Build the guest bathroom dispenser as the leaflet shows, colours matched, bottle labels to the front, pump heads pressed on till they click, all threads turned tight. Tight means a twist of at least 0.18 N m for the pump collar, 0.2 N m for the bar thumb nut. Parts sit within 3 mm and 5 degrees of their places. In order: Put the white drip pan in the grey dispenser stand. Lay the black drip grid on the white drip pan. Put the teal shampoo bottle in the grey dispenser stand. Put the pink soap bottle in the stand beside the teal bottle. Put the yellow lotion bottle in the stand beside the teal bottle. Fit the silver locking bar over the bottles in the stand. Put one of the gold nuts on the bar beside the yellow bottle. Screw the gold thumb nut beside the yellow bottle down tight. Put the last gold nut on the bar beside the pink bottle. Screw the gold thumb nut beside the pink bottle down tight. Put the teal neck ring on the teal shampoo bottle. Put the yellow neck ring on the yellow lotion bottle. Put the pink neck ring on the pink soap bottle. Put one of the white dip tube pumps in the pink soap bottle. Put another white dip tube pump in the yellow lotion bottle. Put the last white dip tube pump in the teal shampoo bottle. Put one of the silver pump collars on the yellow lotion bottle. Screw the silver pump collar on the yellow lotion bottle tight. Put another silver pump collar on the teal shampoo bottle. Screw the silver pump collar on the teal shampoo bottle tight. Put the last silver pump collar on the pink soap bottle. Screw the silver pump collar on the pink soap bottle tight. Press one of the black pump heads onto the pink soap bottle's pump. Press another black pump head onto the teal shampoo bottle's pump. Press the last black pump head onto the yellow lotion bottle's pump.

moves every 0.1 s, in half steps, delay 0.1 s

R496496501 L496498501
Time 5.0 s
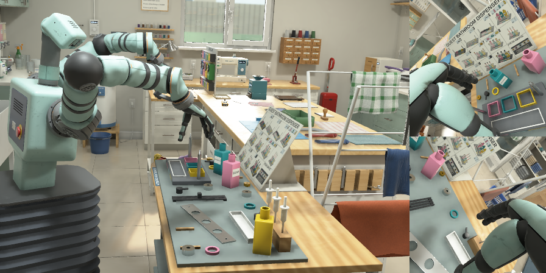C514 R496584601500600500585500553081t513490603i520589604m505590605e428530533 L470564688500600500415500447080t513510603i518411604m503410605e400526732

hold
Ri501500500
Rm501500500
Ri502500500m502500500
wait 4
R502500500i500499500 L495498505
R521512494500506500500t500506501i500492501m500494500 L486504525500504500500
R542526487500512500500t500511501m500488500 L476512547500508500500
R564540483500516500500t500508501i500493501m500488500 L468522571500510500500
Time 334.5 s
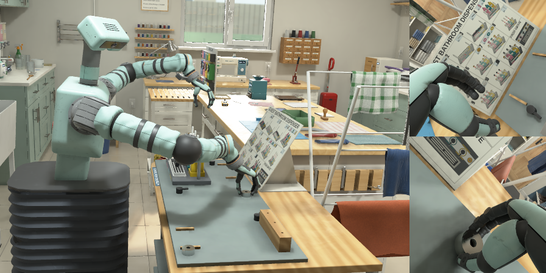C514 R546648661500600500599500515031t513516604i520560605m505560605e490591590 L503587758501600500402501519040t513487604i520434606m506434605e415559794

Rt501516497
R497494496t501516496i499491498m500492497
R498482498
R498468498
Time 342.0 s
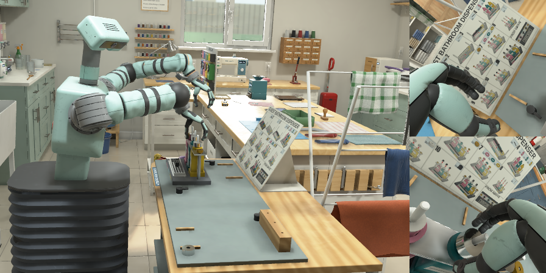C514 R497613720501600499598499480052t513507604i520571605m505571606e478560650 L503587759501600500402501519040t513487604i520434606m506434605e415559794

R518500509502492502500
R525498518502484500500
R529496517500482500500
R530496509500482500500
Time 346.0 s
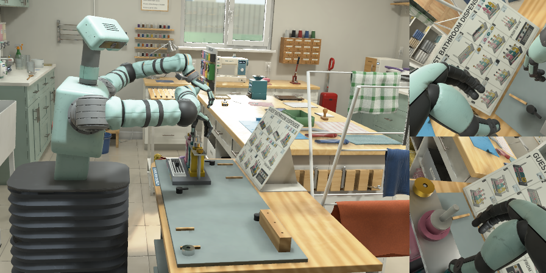C514 R503614730499600500578500563053t518506605i520571605m505571606e486573639 L503587759501600500402501519040t513487604i520434606m506434605e415559794

R521498472t493504500
R510496464t493500500
R495496462t493496500
R484498466t494492500
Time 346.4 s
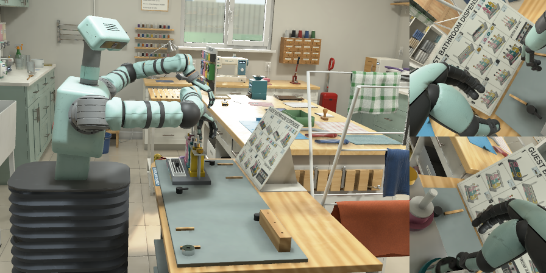C514 R507614723500600501578500563042t512517604i520571605m505571606e488573633 L503587758501600500402501519040t513487604i520434606m506434605e415559794

R472498477t497490500
R465498488t500490500
R465498500t503492500
R467496510t505494500
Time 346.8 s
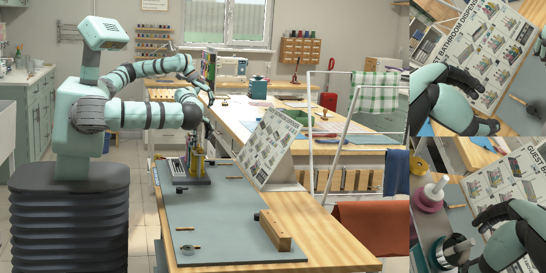C514 R502614720500600501578499563051t506508604i520571605m505571606e490573630 L503587758501600500402501519040t513487604i520434606m506434605e415559794

R475496521t506497500
R487496529t504500500
R501496530t502503500
R513496528
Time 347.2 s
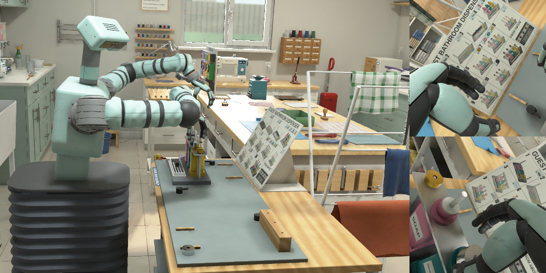C514 R497614726500600500578500563055t513503604i520571605m505571606e488573635 L503587759501600500402501519040t513487604i520434606m506434605e415559794

R522498519t500504500
R530496507
R533496494t498504500
R533498482
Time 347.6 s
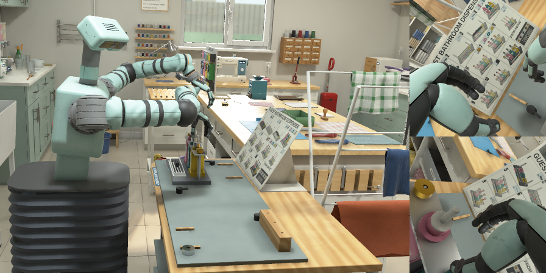C514 R503614730499600500578500563053t516505604i520571605m505571606e485573640 L503587759501600500402501519040t513487604i520434606m506434605e415559794

R523498470500500498500t494503500
R512498461t494500500
R497498458t494497500e514496465
R481498463t495494500
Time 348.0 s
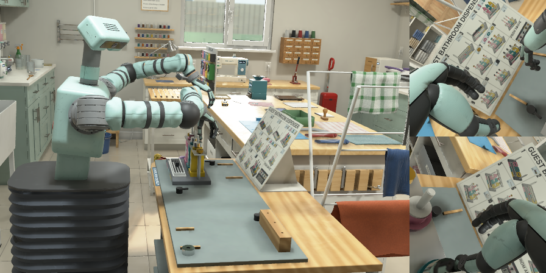C514 R508614724500600500578500562045t513513604i520571605m505571606e488574635 L503587759501600500402501519040t513487604i520434606m506434605e415559794

R469496473t497491500
R463496486t501495500
R459498499
R460498505t503500500
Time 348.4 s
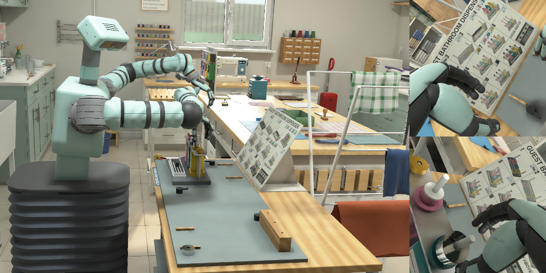C514 R501614720500600501578499563052t510506604i520571605m505571606e490572630 L503587758501600500402501519040t513487604i520434606m506434605e415559794

R472498501
R487496494
R495496493
hold
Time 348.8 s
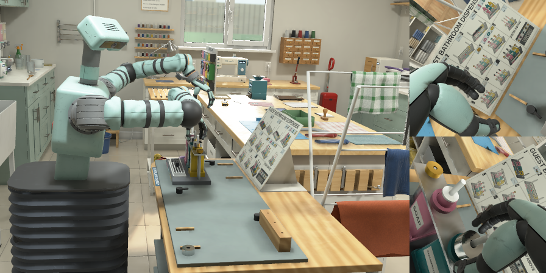C514 R496614720500600500578500563052t512507604i520571605m505571606e489572631 L503587759501600500402501519040t513487604i520434606m506434605e415559794

hold
hold
hold
hold
R497494496t501506500i500495500m500495500
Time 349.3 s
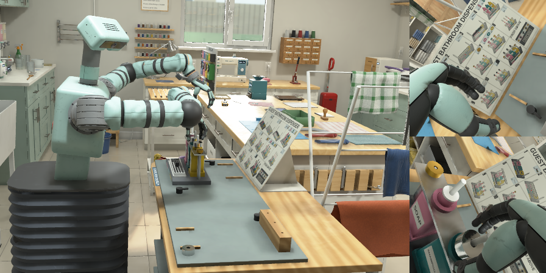C514 R496614720500600500578500563052t512507604i520571605m505571606e489572631 L503587759501600500402501519040t513487604i520434606m506434605e415559794

R495492497500494500500
R496494499500462500500i500495500m500495500
R498498498500434500500t500504500i500495500m500494499
R499500496502450500500t500504500i500495500m500494499
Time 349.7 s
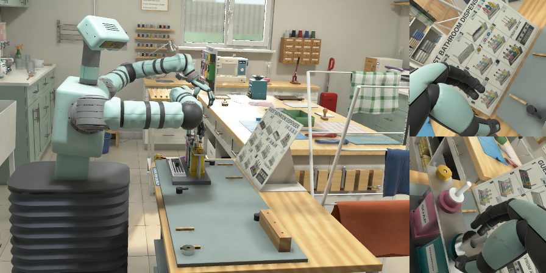C514 R496614720500600500564500577042t513512604i520566605m505566606e490573629 L503587759501600500402501519040t513487604i520434606m506434605e415559794

Rt500504500i500495500m500495500
Rt500504500i500495500m500496500
Rt500504500i500495500m500496500
Rt500499500i500495500m500495500
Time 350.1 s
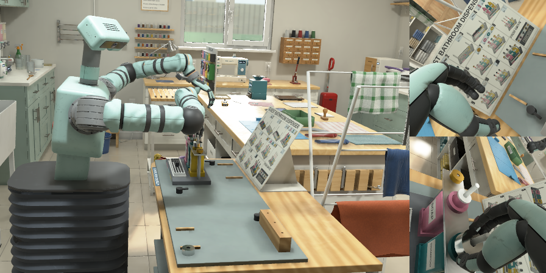C514 R496614720500600501552499585032t513516604i520560605m505560605e491576626 L503587759501600500402501519040t513487604i520434606m506434605e415559794

R499496496500504500500t500503500i500498500m500499500
R499496496500528500500t501511498i499496499m500496499
R497498496500550500500t502520495i499493498m500494497
R498496498500538500500t503521495i499492498m500492497
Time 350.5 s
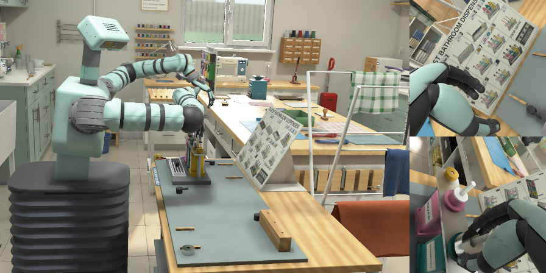C514 R496614720500600500564500577030t512516604i520559605m505559606e491575627 L503587758501600500402501519040t513487604i520434606m506434605e415559794

Rt503518496i499492498m500491497
Rt505519496i498491498m500489497
Rt505520495i498490497m499488496
R499496496500504500500t506520495
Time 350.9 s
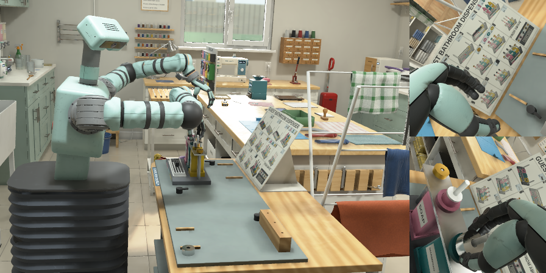C514 R496614720500600500572500569028t511518604i520558605m506560605e490573629 L503587759501600500402501519040t513487604i520434606m506434605e415559794

R498496498500522500500
R498496498500540498500
R498496498500548498500
R499496496500548500500
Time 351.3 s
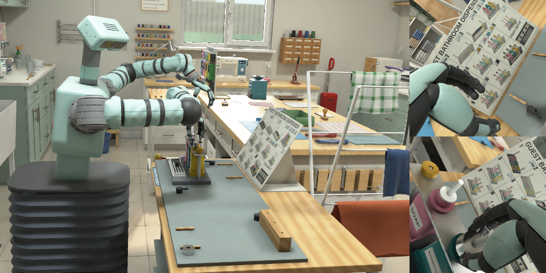C514 R496614720500600500585500553028t510518604i520557605m505559605e489570632 L503587759501600500402501519040t513487604i520434606m506434605e415559794

R499496496502530500500
Rt511520495i498492498
hold
hold
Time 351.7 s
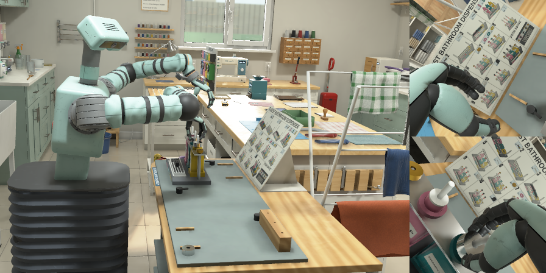C514 R496614720500600501592499538027t507518604i520556605m505560605e487568636 L503587759501600500402501519040t513487604i520434606m506434605e415559794

R499496496498520500500t513521495
R500496498498536500500
R498494498500526500500
hold
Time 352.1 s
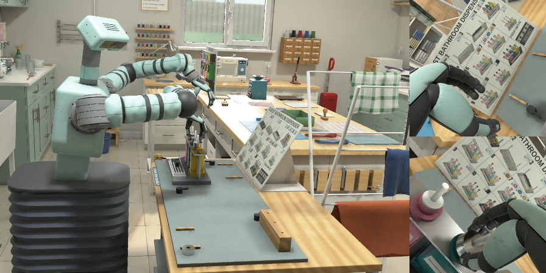C514 R496614720500600500597500523028t510518604i521557605m505560605e485565640 L503587759501600500402501519040t513487604i520434606m506434605e415559794

R499496496
hold
Rt509516496i498494498m500491497
Rt503505499i499498499m500497499
Rt500499500i500501500m500501500
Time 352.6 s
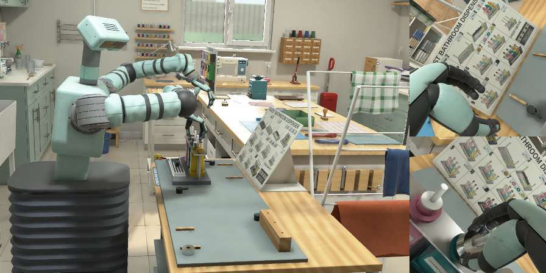C514 R496614720500600500597500523029t510517604i521557605m505560605e485565640 L503587759501600500402501519040t513487604i520434606m506434605e415559794

Rt500499500i500501500m500501500
Rt501499500i500502500m500502500
Rt501498500i500502500m500502500
Rt501495500i500507500m500505500
Rt502490500i500514500m500510500
Rt502492500i499511500
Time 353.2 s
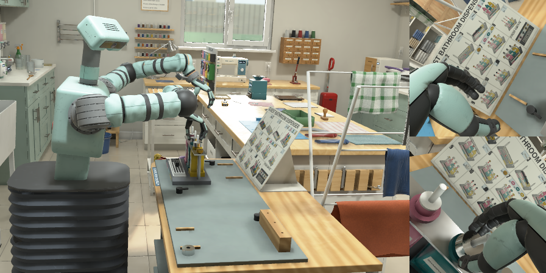C514 R496614720500600500598500522035t510514604i521561605m505563606e485565640 L503587758501600500402501519040t513487604i520434606m506434605e415559794

Rt502495500
Rt501499500
Rt501500500
R498494498
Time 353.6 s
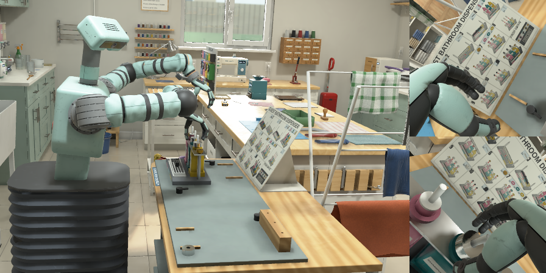C514 R496614720500600500598500522053t512507604i520571605m505572606e485565640 L503587759501600500402501519040t513487604i520434606m506434605e415559794

R497476496
R499460492500498500500
R503458473500496500500
R509462450500496500500
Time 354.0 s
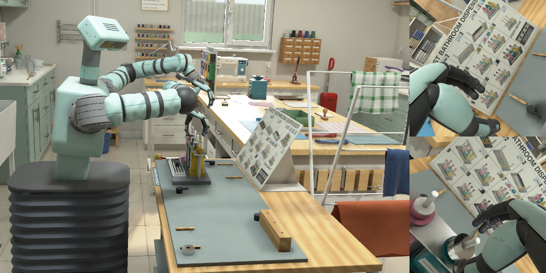C514 R497608719500600500597500523052t513507604i520572605m505572606e485562640 L503587759501600500402501519040t513487604i520434606m506434605e415559794

R518466426500494500500
R521468409500494500500
R524472402500494500500
R524476402498492500500
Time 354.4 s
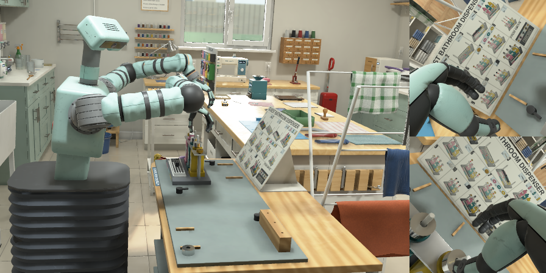C514 R501602703501600501596499527052t513507604i520572605m505572606e490558624 L503587758501600500402501519040t513487604i520434606m506434605e415559794

R524480402498492502500e509508399
R524482402498494502500e501512402
R523482401498494500500e493510402
R523482399498492500500e486514397
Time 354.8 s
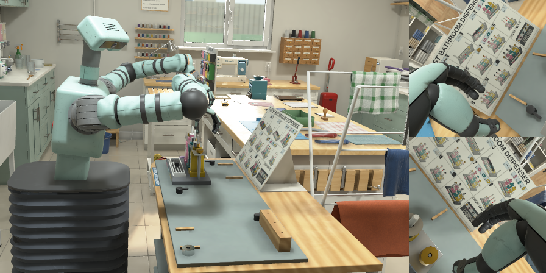C514 R508597679500600501594499533052t513507604i520572605m505572606e492559596 L503587759501600500402501519040t513487604i520434606m506434605e415559794

R523484401498492500500
R523484401498494500500
R523482401498494502500
R523482401500492502500
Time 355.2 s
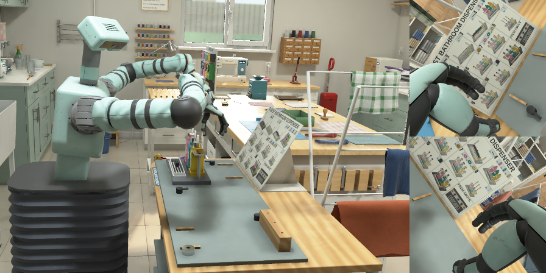C514 R513594660500600501593499538052t513507604i520572605m505572606e488561579 L503587758501600500402501519040t513487604i520434606m506434605e415559794

R524482402500492500500
R524482402498494500500
R524482402498494500500
R524482404500494500500
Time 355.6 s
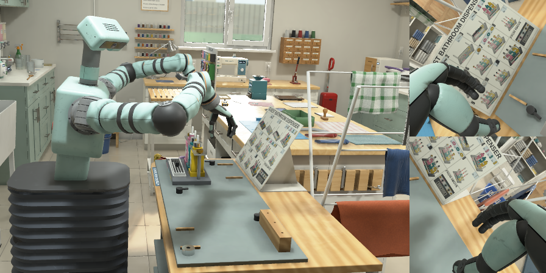C514 R519591639500600501590500543052t513507604i520572605m505572606e478562560 L503587758501600500402501519040t513487604i520434606m506434605e415559794

R522482407500494500500
R519484413498494500500
R517488432498496500500
R510490454500496500500
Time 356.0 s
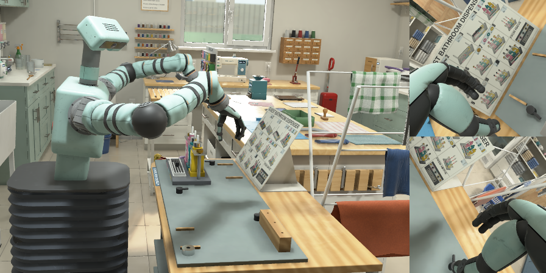C514 R525587619500600501588500547052t513507604i520572605m505572606e466561547 L503587758501600500402501519040t513487604i520434606m506434605e415559794

R504492477
hold
R498498500
hold
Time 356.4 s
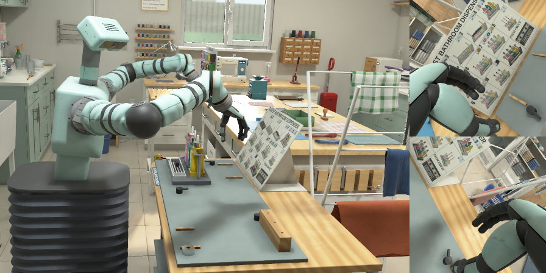C514 R526587615500600501587500549052t513507604i520572605m505572606e463560545 L503587758501600500402501519040t513487604i520434606m506434605e415559794

hold
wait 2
R496498503
hold
hold
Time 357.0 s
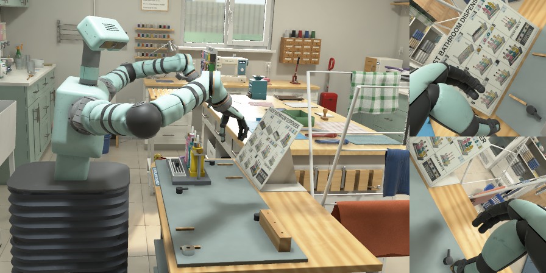C514 R526587615500600501587500549052t513507604i520572605m505572606e463560545 L503587758501600500402501519040t513487604i520434606m506434605e415559794

hold
B500498500
B499493500
B498487500
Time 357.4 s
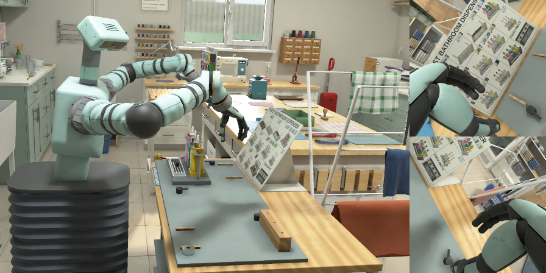C514 R526587615500600500587500549052t513507604i520572605m505572606e463560545 L503587758501600500402501519040t513487604i520434606m506434605e415559794

B496480500
R498498490 B495473500
B494466499
B493460499
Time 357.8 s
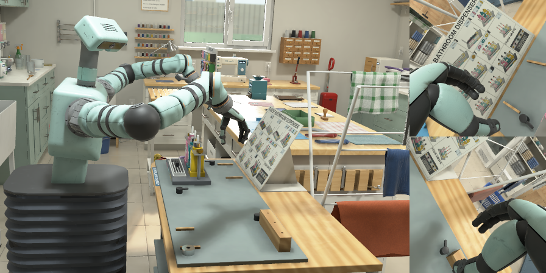C514 R525587602500600500587500549052t513507604i520572605m505572606e462560532 L503587745501600500402501519040t513487604i520434606m506434605e415559781

B492454500
B491449500
B490444499
B489440499
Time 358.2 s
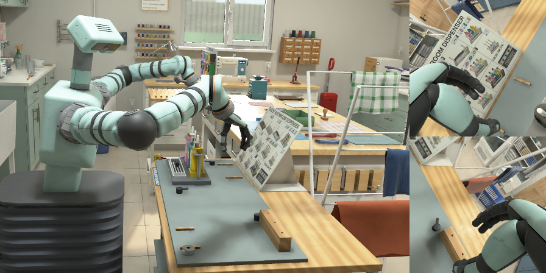C514 R525587583500600500587500549052t513507604i520572605m505572606e462560516 L503587726501600500402501519040t513487604i520434606m506434605e415559765

B488437499
B488435499
B488433500
B488431500
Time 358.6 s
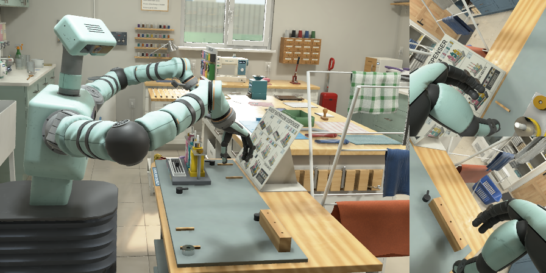C514 R524587553500600501588500548052t513507604i520572605m505572606e461560487 L502587697501600500402501519040t513487604i520434606m506434605e414559737

B488430499
B488431499
B487432499
B488433499
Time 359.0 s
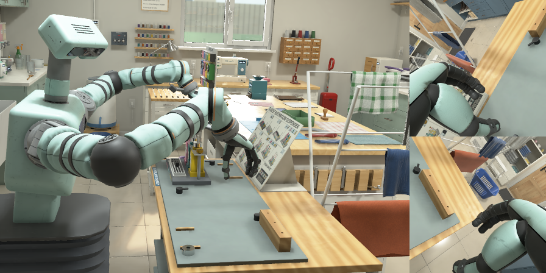C514 R524587518500600501588500548052t513507604i520572605m505572606e460560448 L502587661501600500402501519040t513487604i520434606m506434605e414559698

B489436499
B489439500
B489442500
B490447499
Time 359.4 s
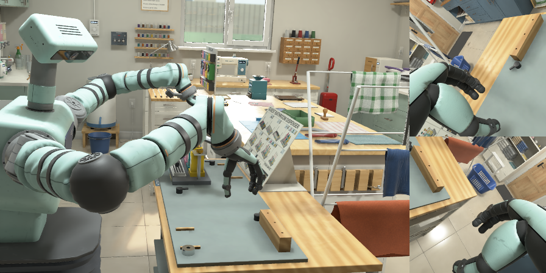C514 R523587489500600501588500548052t513507604i520572605m505572606e459561420 L501587633501600500402501520040t513487604i520434606m506434605e413559670

L496498503500500500500 B491452499
B493457500
B494463500
L499500506 B494470500
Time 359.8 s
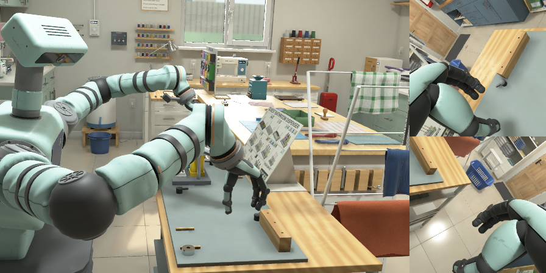C514 R522587471500600501588500548052t513507604i520572605m505572606e459560405 L501587614501600500402500520040t513487604i520434606m506434605e413559654

B496477500
B497483500
B498490500
hold
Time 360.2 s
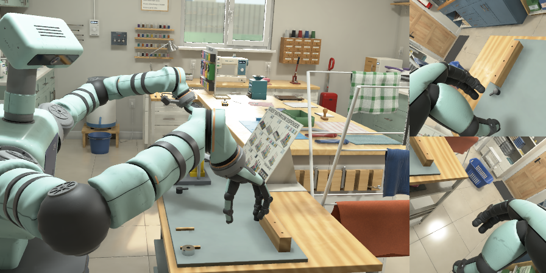C514 R522587462500600501588500548052t513507604i520572605m505572606e458560393 L500587605500600500402500520040t513487604i520434606m506434605e413559643

hold
L496516487m500499500
L493532463500498500500t500506500i500494500m500494500
L492544443
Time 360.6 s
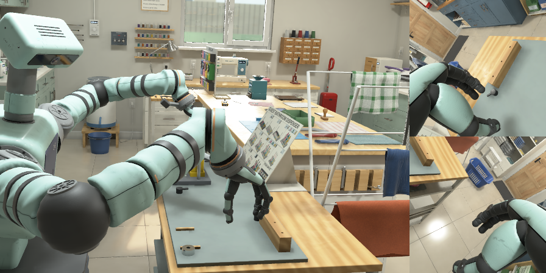C514 R522587462500600500588500548052t513507604i520572605m505572606e458561392 L500591602500600500402500519042t513488604i520433606m506433605e414561642

L490554429500498500500t500505500
L489562427500496500500
L490562429
L490562429500496500500
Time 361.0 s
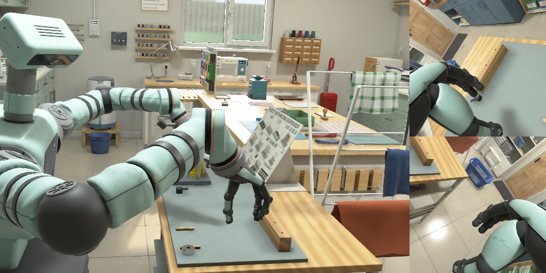C514 R522587462500600501588500548052t513507604i520572605m505572606e458560392 L499603588500600500401500517052t513493604i520428606m506429605e419565641

L489562427
L489562427498498498500
L489562427498498498500
L487562427500496500500
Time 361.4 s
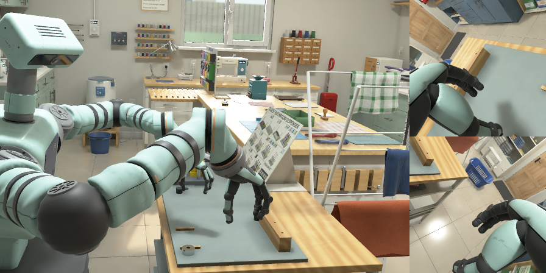C514 R522587462500600501588500548052t513507604i520572605m505572606e458560393 L497617572500600500401500515052t513493604i520428606m506429605e429575637

L487562427
L490562429500498500500
L490560433500496500500
L490552443
